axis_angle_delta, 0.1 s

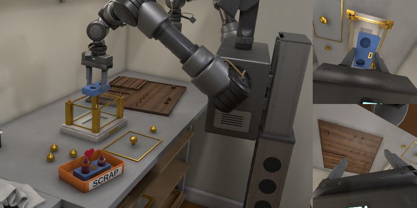R 366 -285 1082, 0 0 -100, -46 89 0, 110. L 566 85 981, 1 0 -100, 98 -20 1, 53. Base. Camera 40 1338 1423, 21 -91 -35, -96 -25 8

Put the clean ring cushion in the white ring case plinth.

right position: 0.0 0.0 0.0
left position: -0.1 0.1 -2.3; rotation: -0.02 0.32 0.95 0.8; gripper: 4.7
base: 0.0 0.0 0.0
